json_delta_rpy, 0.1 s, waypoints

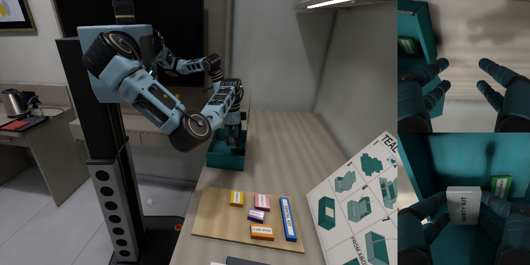R 429 -14 948, 9 -4 -99, 27 96 -1, 39, tips 18 -27 131, 19 28 131, -19 28 131, -19 -28 131. L 426 232 1011, 37 -5 -93, 14 99 0, 40, tips 19 28 131, 19 -28 131, -19 -28 131, -19 28 131. Base. Camera 311 -790 1389, -3 89 -46, 100 2 -2

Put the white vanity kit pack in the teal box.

{"right": {"position": {"x": 11.4, "y": 3.0, "z": -54.7}, "rotation": {"roll": 0.8, "pitch": -0.5, "yaw": -0.1}, "grip": 0.22, "thumb": {"thumb_x": 0.0, "thumb_y": 9.2, "thumb_z": -2.2}, "index": {"index_x": 0.0, "index_y": -16.8, "index_z": -4.7}, "middle": {"middle_x": 0.0, "middle_y": -16.0, "middle_z": -4.3}, "ring": {"ring_x": 0.0, "ring_y": 16.0, "ring_z": -4.2}}, "left": {"position": {"x": -0.3, "y": -1.4, "z": 0.5}, "rotation": {"roll": -0.1, "pitch": 0.0, "yaw": 0.0}, "grip": 0.35, "thumb": {"thumb_x": 0.0, "thumb_y": -0.3, "thumb_z": -1.1}, "index": {"index_x": 0.0, "index_y": 0.5, "index_z": -0.1}, "middle": {"middle_x": 0.0, "middle_y": 0.1, "middle_z": 0.1}, "ring": {"ring_x": 0.0, "ring_y": -0.3, "ring_z": 0.1}}, "base": {"forward": -0.5, "left": 0.1, "turn_left": 0.0}}
